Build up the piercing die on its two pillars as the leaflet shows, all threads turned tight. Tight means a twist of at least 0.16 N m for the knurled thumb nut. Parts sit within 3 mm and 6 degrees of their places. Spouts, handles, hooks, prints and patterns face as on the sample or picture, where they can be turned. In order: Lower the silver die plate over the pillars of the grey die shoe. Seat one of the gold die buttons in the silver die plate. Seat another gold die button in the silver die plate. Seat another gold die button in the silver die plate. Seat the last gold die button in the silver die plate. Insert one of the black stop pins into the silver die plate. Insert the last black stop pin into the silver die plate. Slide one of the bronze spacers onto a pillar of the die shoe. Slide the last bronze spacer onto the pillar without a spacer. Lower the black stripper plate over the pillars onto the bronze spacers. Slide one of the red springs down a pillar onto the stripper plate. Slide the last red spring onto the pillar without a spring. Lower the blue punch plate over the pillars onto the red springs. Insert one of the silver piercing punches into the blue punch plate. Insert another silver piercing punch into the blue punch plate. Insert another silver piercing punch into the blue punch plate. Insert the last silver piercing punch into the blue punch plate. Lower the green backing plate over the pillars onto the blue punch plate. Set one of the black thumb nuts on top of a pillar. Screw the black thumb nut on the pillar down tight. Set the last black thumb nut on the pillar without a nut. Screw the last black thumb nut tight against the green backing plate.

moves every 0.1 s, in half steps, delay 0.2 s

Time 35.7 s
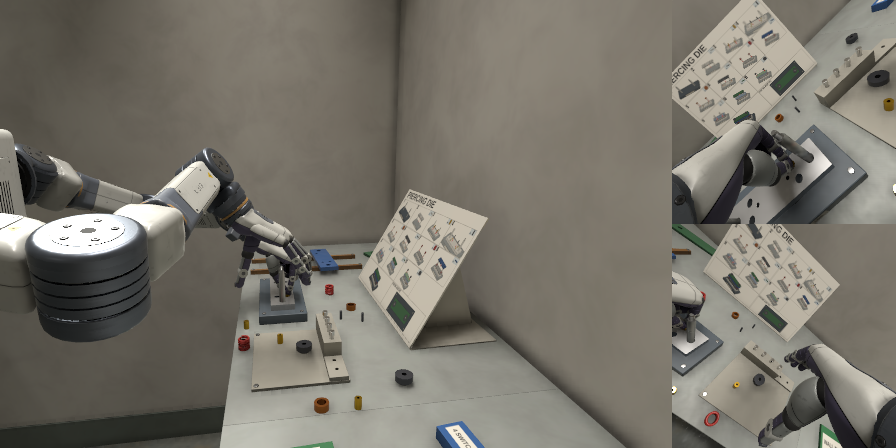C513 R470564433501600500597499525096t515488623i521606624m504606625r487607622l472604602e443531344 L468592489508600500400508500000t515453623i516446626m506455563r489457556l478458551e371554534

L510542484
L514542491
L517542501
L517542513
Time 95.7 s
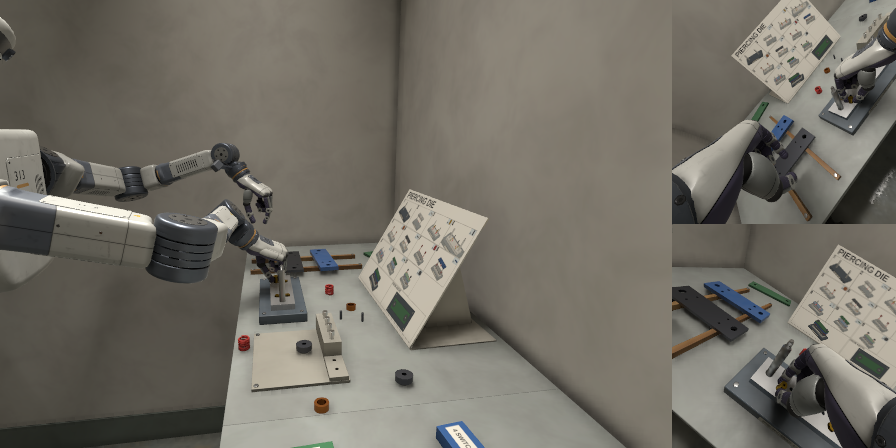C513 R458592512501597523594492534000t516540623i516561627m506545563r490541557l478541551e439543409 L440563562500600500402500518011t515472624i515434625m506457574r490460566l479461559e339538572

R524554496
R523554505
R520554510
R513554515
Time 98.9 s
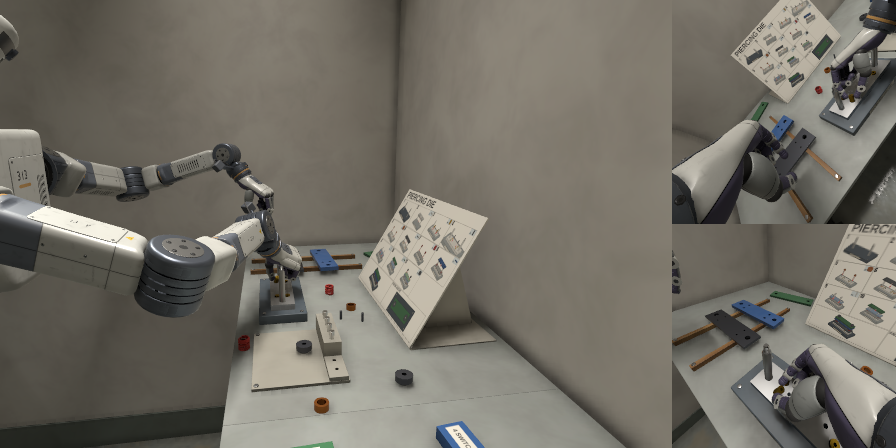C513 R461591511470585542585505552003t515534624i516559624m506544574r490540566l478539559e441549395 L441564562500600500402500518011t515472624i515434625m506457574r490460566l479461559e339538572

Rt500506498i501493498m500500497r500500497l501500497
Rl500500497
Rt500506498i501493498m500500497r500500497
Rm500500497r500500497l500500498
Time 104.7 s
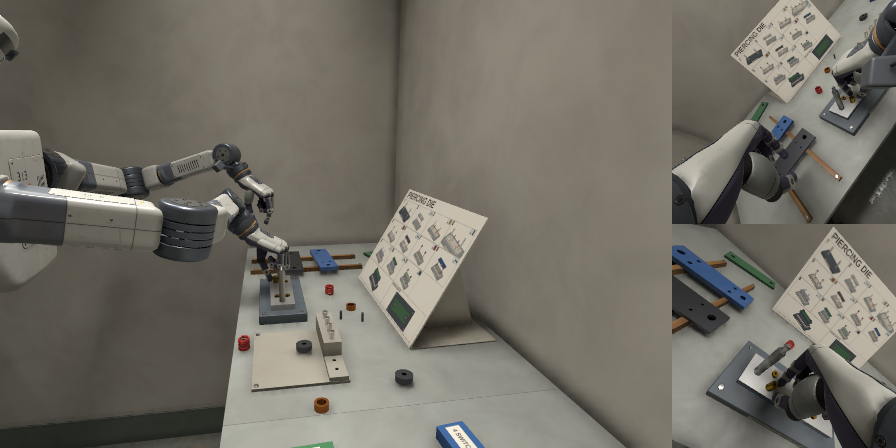C513 R459590509504600501598496517007t515532624i515564627m506544574r490539564l478540558e436538421 L441564562500600500402500518011t515472624i515434625m506457574r490460566l479461559e339538572

R498500513r500501501e494494514
R497502516l501500501e493492517
R498502513
R499502509
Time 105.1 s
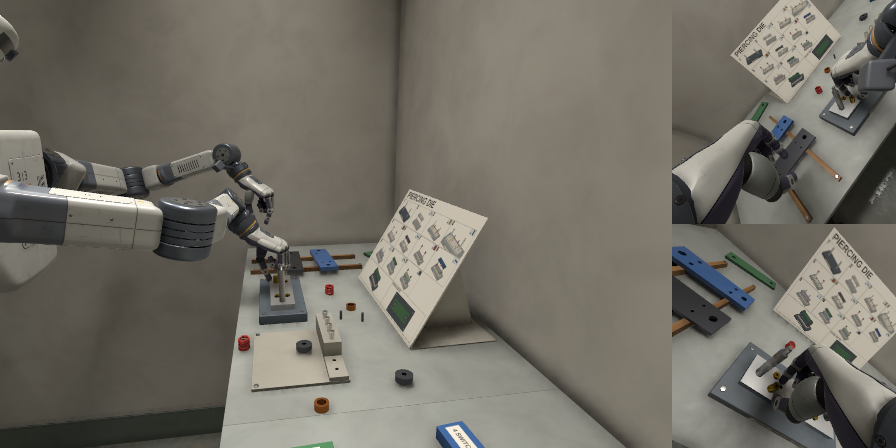C513 R459590511504600501598496517008t515531624i515563626m506543575r490540566l478539559e435537423 L441564562500600500402500518011t515472624i515434625m506457574r490460566l479461559e339538572

R499500504
hold
Rt500501500i500498500
Rt500505499i501494499m500500498r500500499l500500499
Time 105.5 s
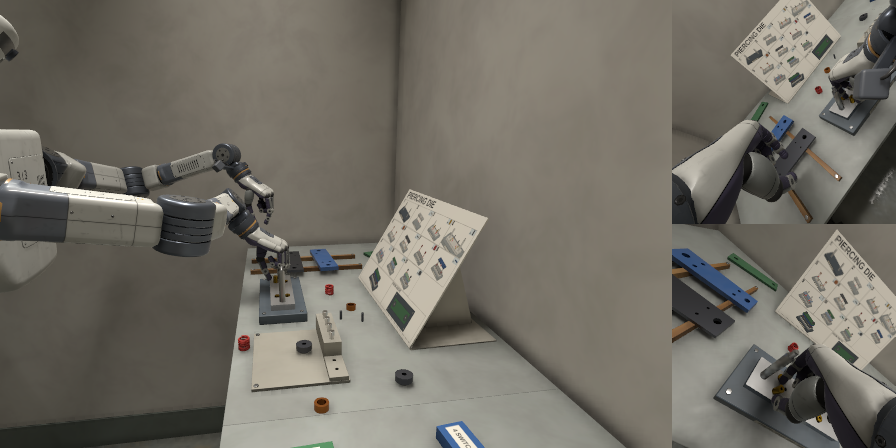C513 R459591512504600501598496517008t515531624i515563626m506543575r490540566l479539560e434537424 L441564562500600500402500518011t515472624i515434625m506457574r490460566l479461559e339538572

Rt500501500i500498500m500500499r500500501l500499500
Rt501504499i501495499r500500499l500500499
Rt501505499i501494498m500500497r500500497l500500497
Rt500507498i501492497l501500497
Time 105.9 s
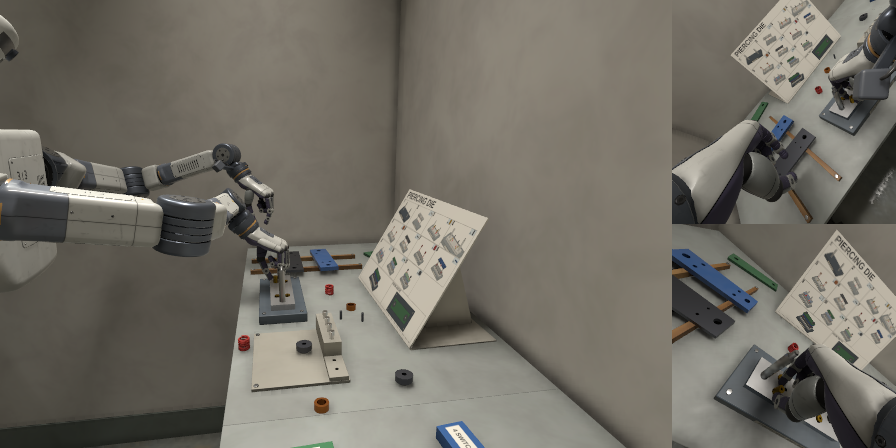C513 R459591512504600501598496517003t515533624i516560625m507543573r490540566l479539559e434537424 L441564562500600500402500518011t515472624i515434625m506457574r490460566l479461559e339538572

Rm500500497r500500497l501500497
Rt500506498m500500497r500500497l501501498
Ri501495499m500500497l500500498
Ri500496499m500500497r500500497l500500498
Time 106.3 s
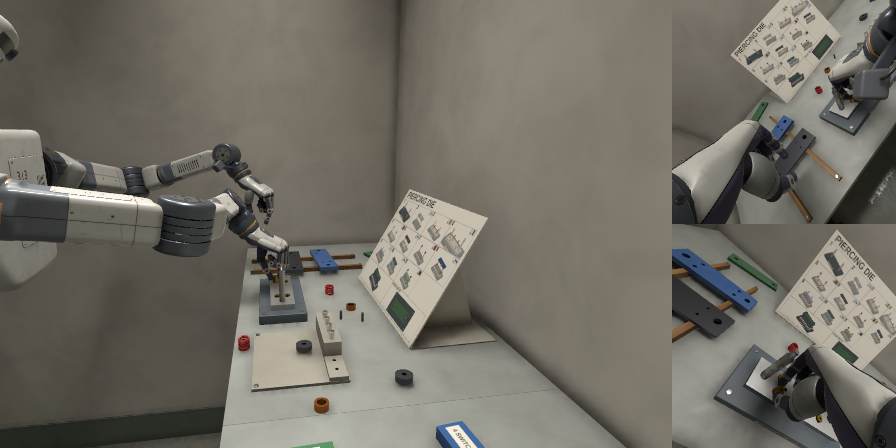C513 R459591512504600501598496517000t515535623i516557624m507544570r490540562l479540556e434537424 L441564562500600500402500518011t515472624i515434625m506457574r490460566l479461559e339538572

Rt501503500i500498500m500500497l500500498
Rt501501500i500499500r500501499l500501499
Rm500500499r499502500
Rt501503499i500497499m500500501l500500501
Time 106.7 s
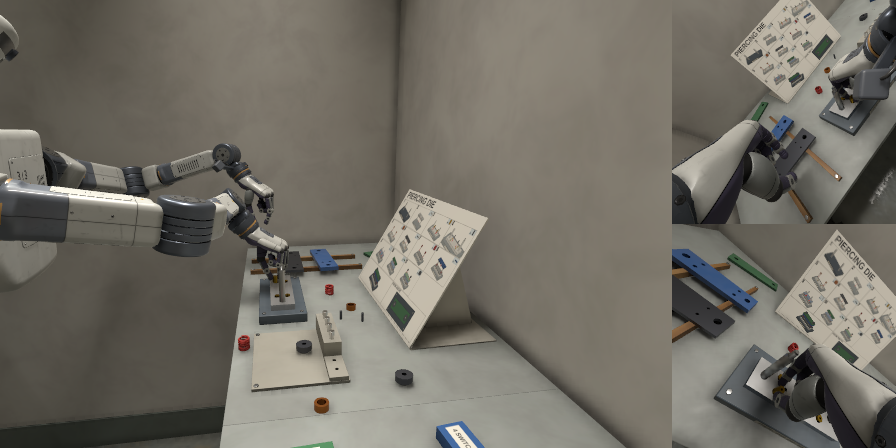C513 R459591512504600501598496517001t515535624i516558625m507544566r490540559l479540553e434537424 L441564562500600500402500518011t515472624i515434625m506457574r490460566l479461559e339538572

R500498500r500501501
R500496500m500500502r500500501
R500494500
R500494500
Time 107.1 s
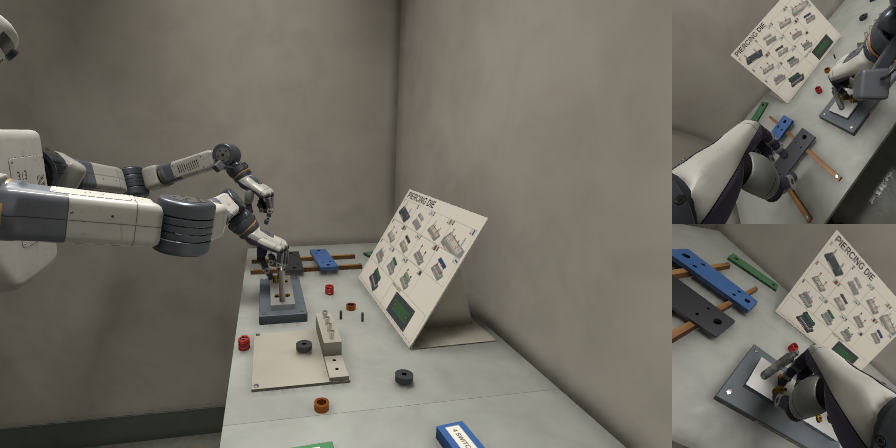C513 R459590512504600501598496517001t515535624i516558625m507544567r490542560l478540554e434537424 L441564562500600500402500518011t515472624i515434625m506457574r490460566l479461559e339538572

R500494500
hold
hold
hold
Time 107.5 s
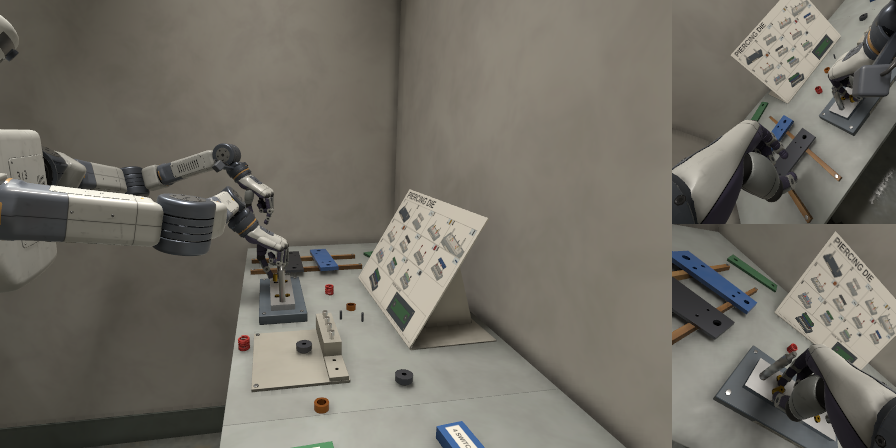C513 R459589512504600501598496517001t515535624i516558625m507544568r490541560l478540554e435536424 L441564562500600500402500518011t515472624i515434625m506457574r490460566l479461559e339538572

R500502500
R502504499497500499500
R502506499
R500506500501500497500
R497506499513500489500
R496504493527500481500
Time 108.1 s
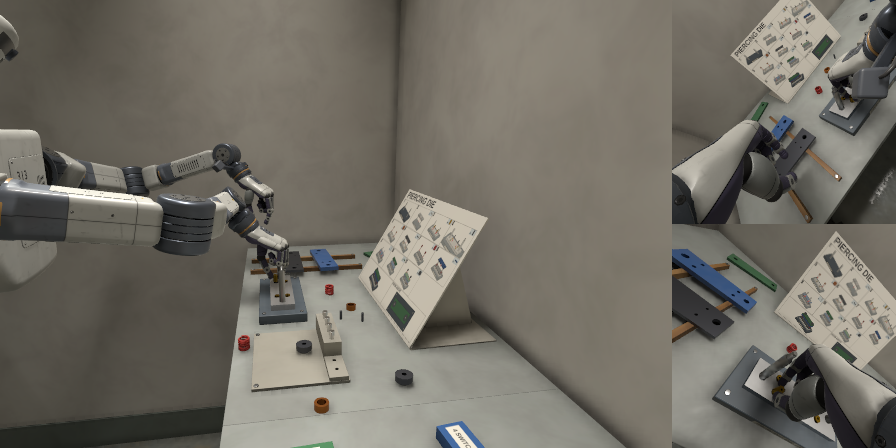C513 R459590512505600500598495517001t515535624i516558625m507544568r490541560l478540554e434537424 L441564562500600500402500518011t515472624i515434625m506457574r490460566l479461559e339538572

R493504490536500476500
R493504490534500476500e511548448
R493502492524500484500e503542465
R495504491508500493500e500526481
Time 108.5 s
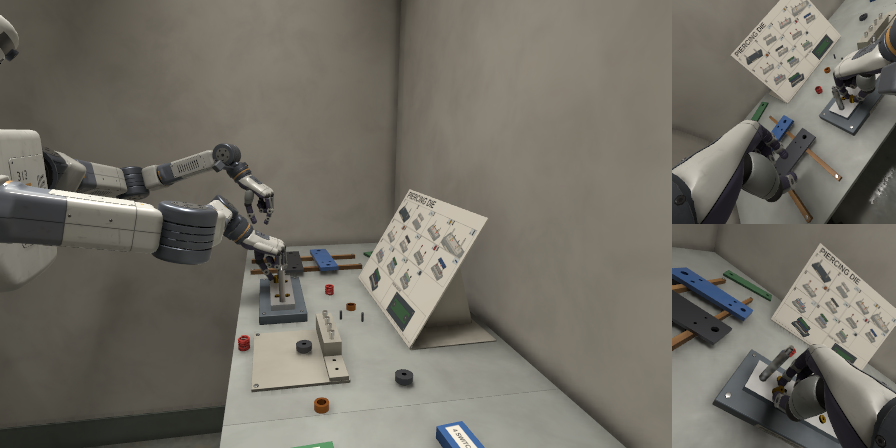C513 R459591512517597517597481515001t515535624i516558625m507544568r490541560l478540554e437542416 L441564562500600500402500518011t515472624i515434625m506457574r490460566l479461559e339538572

R502500499490500507500
R504500505474500517500
R508498512468500523500
R506498513466500524500
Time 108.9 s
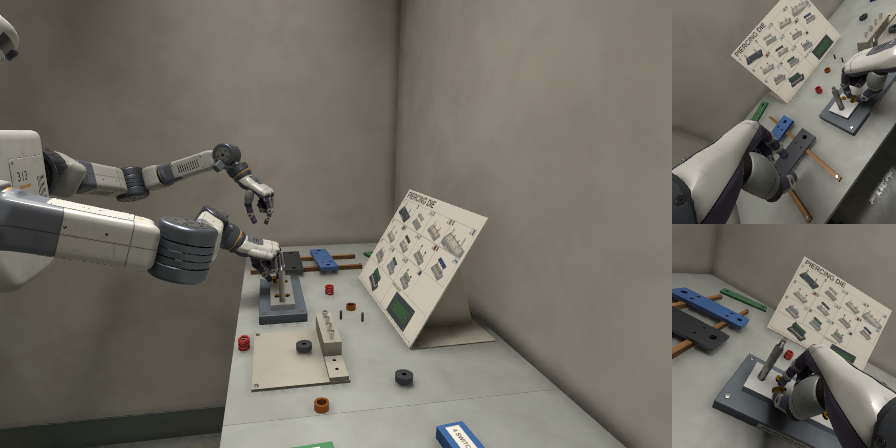C513 R458591511517597517597480515001t515535624i516558625m507544568r490541560l478540554e436544416 L441564562500600500402500518011t515472624i515434625m506457574r490460566l479461559e339538572

R506500511476500518500
R502498508487500511500
R503502501
R502504499
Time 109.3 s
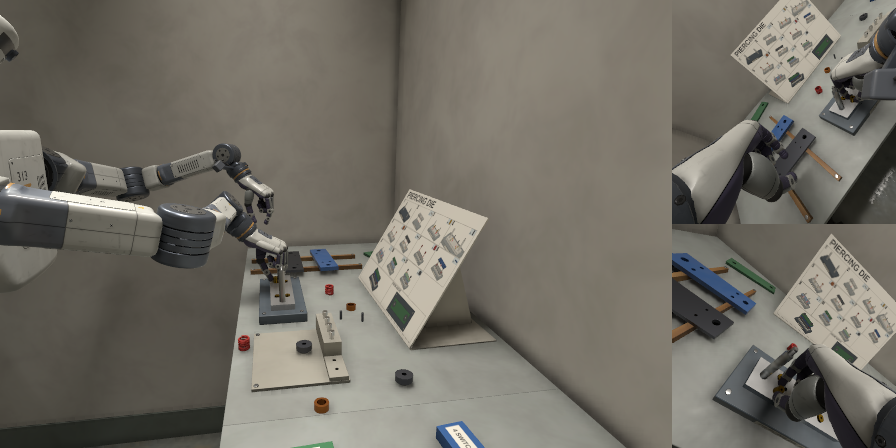C513 R459591512506600501598494517001t515535624i516558625m507544568r490541560l478540554e434540424 L441564563500600500402500518011t515472624i515434625m506457574r490460566l479461559e339538572

hold
hold
hold
R500498500
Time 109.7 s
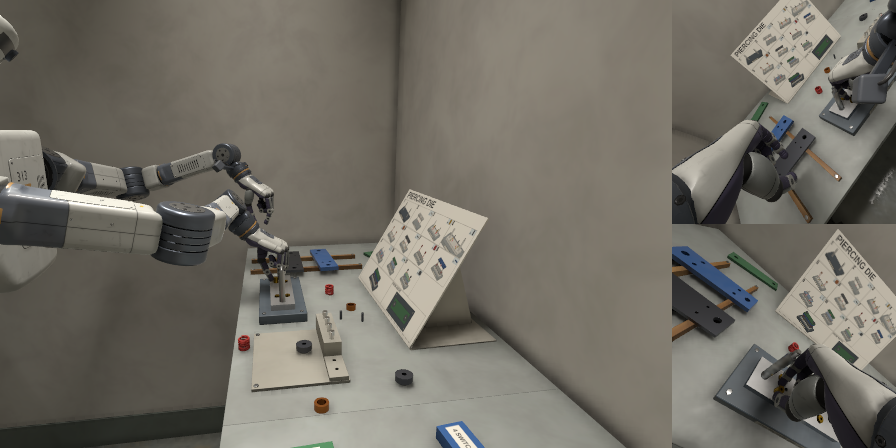C513 R459592512505600500598495517001t515535624i516558625m507544568r490541560l478540554e433540424 L441564562500600500402500518011t515472624i515434625m506457574r490460566l479461559e339538572

R500494500
R500492500
R500492500
R497496499507500496500
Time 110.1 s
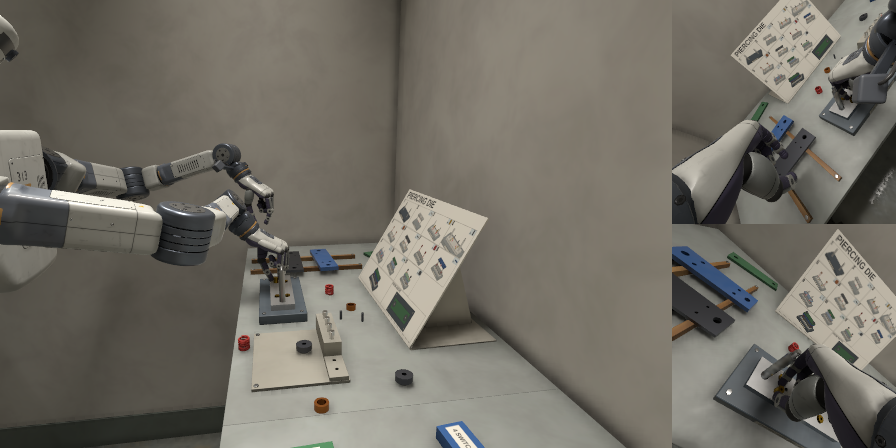C513 R459591512505600500598495517001t515535624i516558625m507544568r490541560l478540554e433540424 L441564562500600500402500518011t515472624i515434625m506457574r490460566l479461559e339538572

R496498495514500491500
R496502493519500488500
R498502492521500487500
R496504493526500483500e513516462
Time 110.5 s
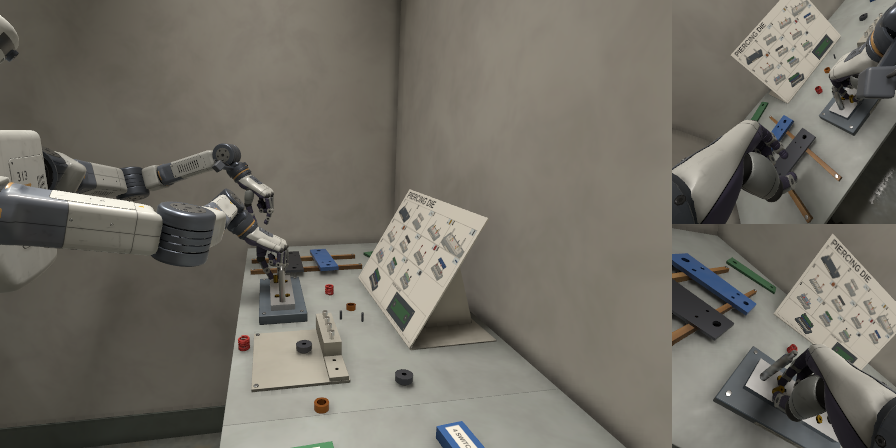C513 R459590512508600506598491517001t515535624i516558625m507544568r490541560l478540554e435542421 L441564563500600500402500518011t515472624i515434625m506457574r490460566l479461559e339538572

R494504494531500479500e512518460
R493504492522500484500
R495502491
R501500497490500507500
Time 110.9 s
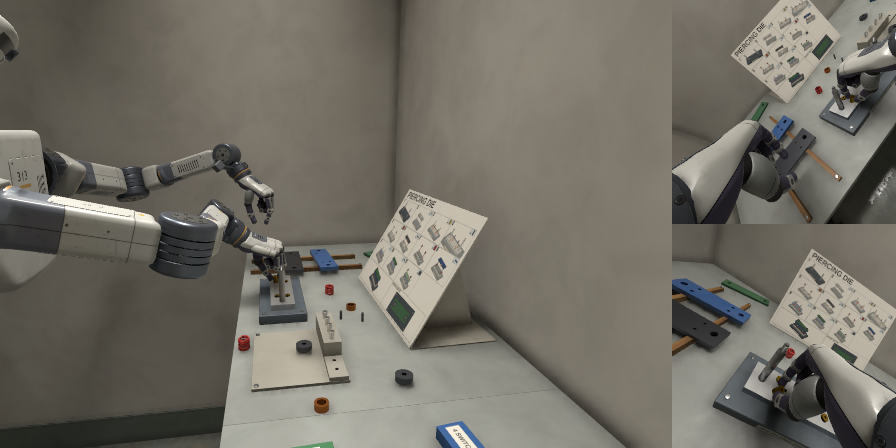C513 R458591511520595522596477514001t515535624i516558625m507544568r490541560l478540554e437545414 L441564562500600500402500518011t515472624i515434625m506457574r490460566l479461559e339538572

R504500507474500517500
R506498513466500524500
R506498513466500524500
R505500509476500518500
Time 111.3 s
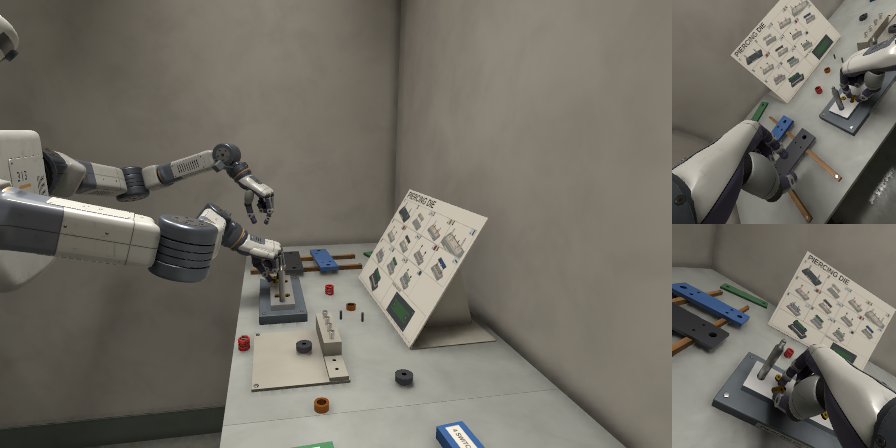C513 R459591511513598512598485516001t515535624i516558625m507544568r490541560l478540554e436542418 L441564562500600500402500518011t515472624i515434625m506457574r490460566l479461559e339538572

R504500507488500508500
hold
R501504502498500501500
hold
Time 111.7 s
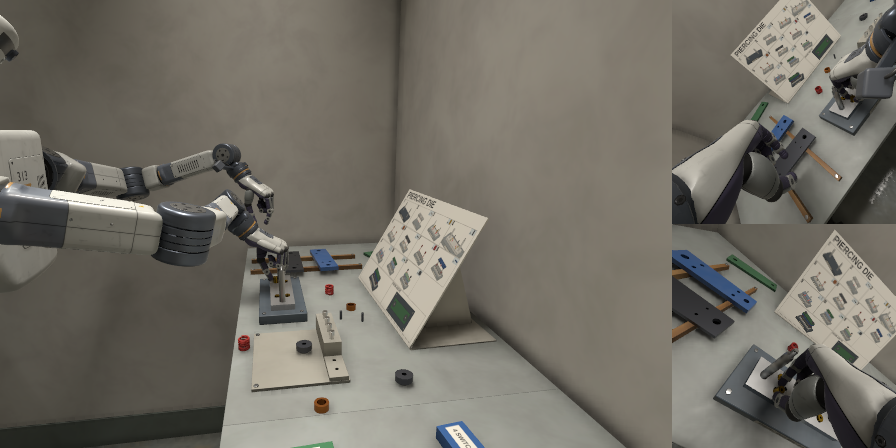C513 R459591512505600501598495517001t515535624i516558625m507544568r490541560l478540554e434540424 L441564562500600500402500518011t515472624i515434625m506457574r490460566l479461559e339538572

hold
hold
Rt501504499
R503502501
hold
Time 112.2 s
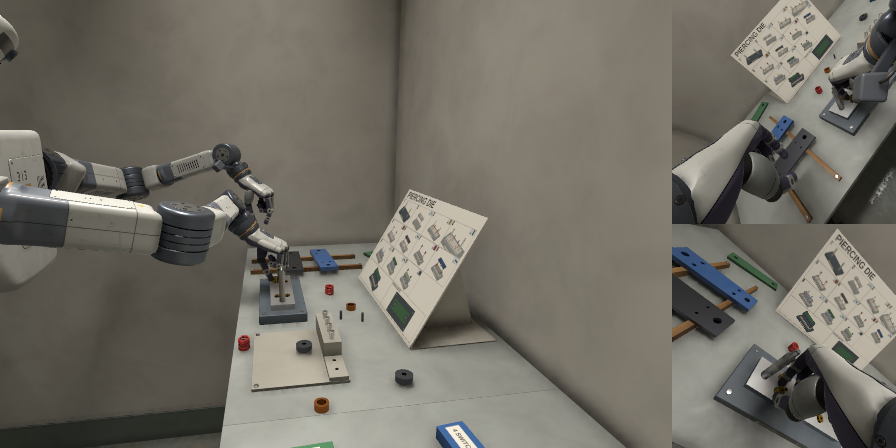C513 R459591512504600501598495517001t515535624i516558625m507544568r490541560l478540554e434540424 L441564562500600500402500518011t515472624i515434625m506457574r490460566l479461559e339538572

Rm500500499
Rt501505499i501496499r500500499
Rt501506499i501495499m500500498l500501499
Rt501507498r500501498
Rt500504499i500498499r500500499
R500500500t500499500i500500499m500500501r500500501l500499501
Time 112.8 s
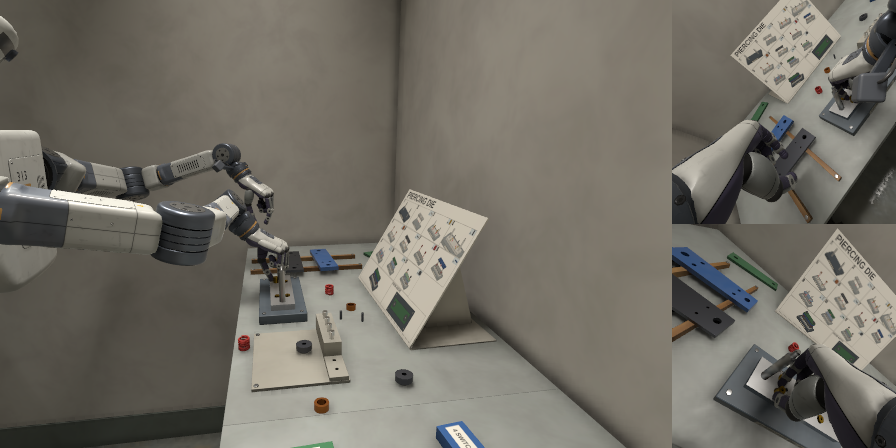C513 R459591512504600501598495517000t515535624i516557625m507544566r490542559l478541553e433540424 L441564562500600500402500518011t515472624i515434625m506457574r490460566l479461559e339538572

Rt500497500i499502500
R500498500i500502500
R500488500
R499474498i500502500m500500502r500499501l501500501
R499470496i499503500r500499503l501500502
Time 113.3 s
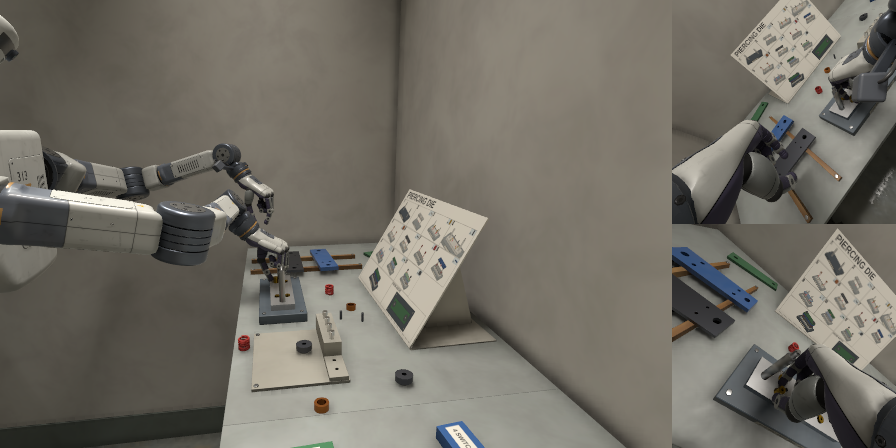C513 R459591512504600501598496517004t515532624i516559625m507544567r490541560l478540554e434540424 L441564562500600500402500518011t515472624i515434625m506457574r490460566l479461559e339538572

Rt500499500m499501503r500498503
Rm499500502r500499503l500500502
Rt500499501m500500502r500500502l500500502
Rm500500502r500500502
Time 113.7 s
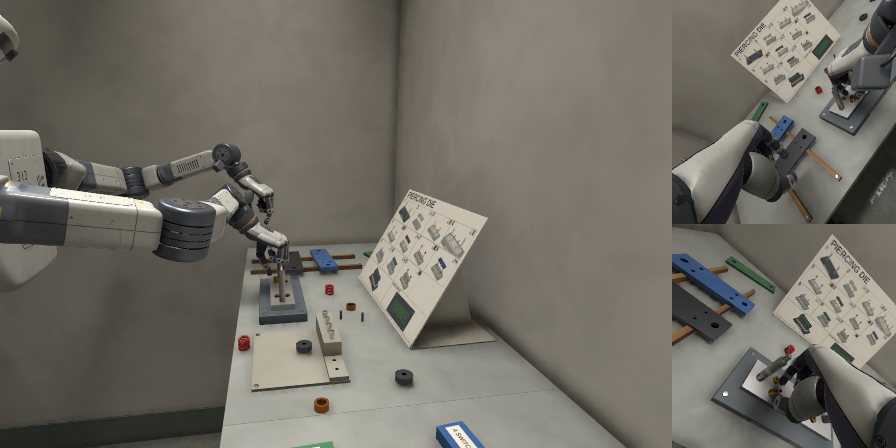C513 R459587512504600501598496517007t515531624i515562625m506544570r490540564l478540557e434538423 L441564562500600500402500518011t515472624i515434625m506457574r490460566l479461559e339538572

Rt500504501i500497501m500499504r500501502l501499502
Rt500506500
Rt500506500i501495500m500500502r500500501
Rt500506500i501493500
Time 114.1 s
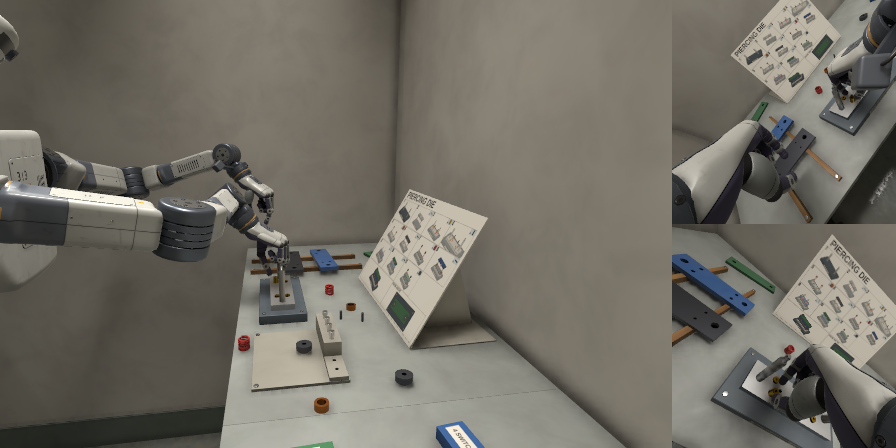C513 R459587512504600501598495517003t515534625i515560626m506543574r490540566l479539559e434538423 L441564562500600500402500518011t515472624i515434625m506457574r490460566l479461559e339538572

Rt500505500
Rt500506500i501494500
Rt500505498i501494498m500500499
Rt500509497i501490497m500500497r500500497l500501498
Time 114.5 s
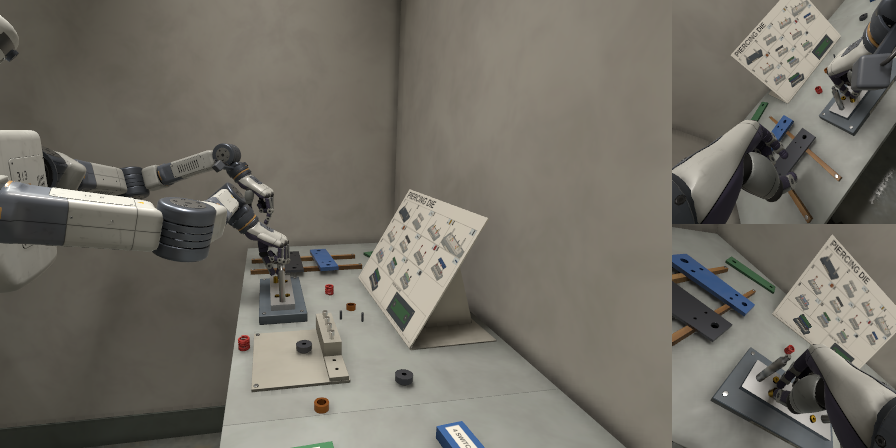C513 R459587512504600501598495517000t515541625i516554626m506544575r490540566l479539559e434538423 L441564562500600500402500518011t515472624i515434625m506457574r490460566l479461559e339538572

R503502501t501506498i501493498l500500497
R503510501t501505498i501495498m500500497r500500497
R500518500i501495498m500500497r500500497l500500498e500500500
R500524500m500500497r500501498e498506501
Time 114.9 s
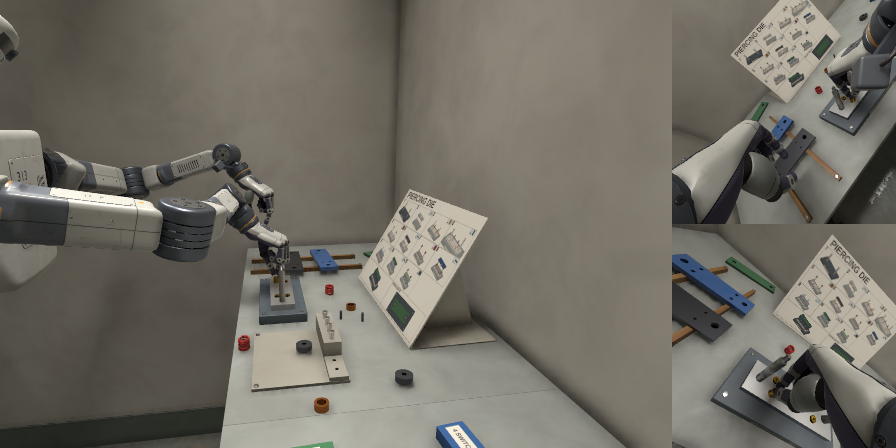C513 R459588512504600501598495517000t515541624i517552626m506544571r490540563l479539556e434539424 L441564562500600500402500518011t515472624i515434625m506457574r490460566l479461559e339538572

R500526500t500505499l500501499e497508499
R502534499t500509497i501491497m500500498r500501499l500501499
R503538497t501510497i502490497m500500497r500501498l500501498
R505542496m500500497r500500497
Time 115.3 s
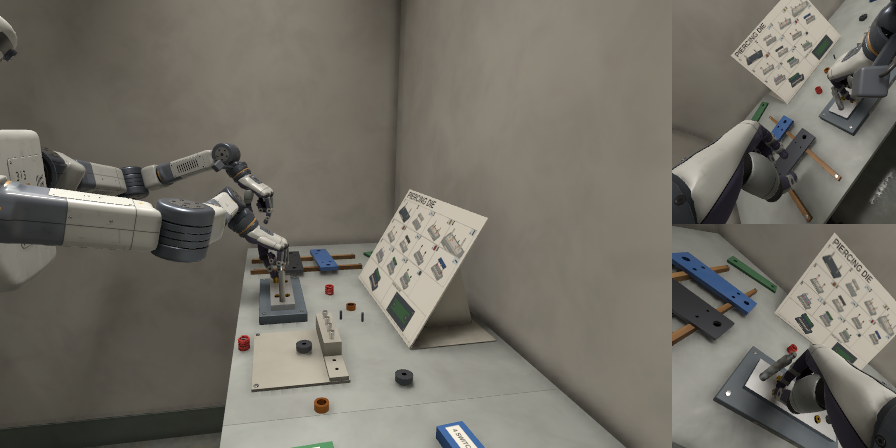C513 R459590513505600502598495517000t515542624i517552626m506544568r490541561l478540555e434539424 L440564562500600500402500518011t515472624i515434625m506457574r490460566l479461559e339538572

R504550494m500500497r499500497l500501498
R504556494r499501497l500501498
R504558499m500501498l500501498
R501556504
